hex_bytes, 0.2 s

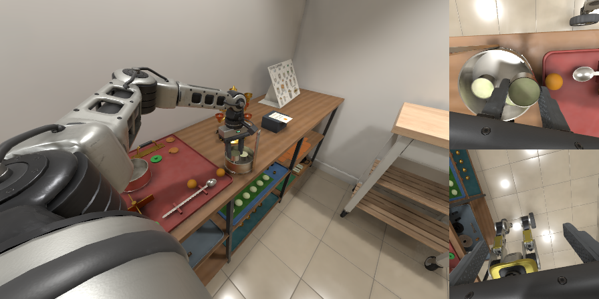R 348 58 32, 0 100 0, 71 0 -71, 110. L 41 412 504, 4 100 -8, -88 -1 -48, 42. Base. Head 45 38. Camera 1311, 0 62 79, 100 0 0

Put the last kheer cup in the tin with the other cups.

80080080080080080000083F69F8087FD80E8B8A1C800800800800800
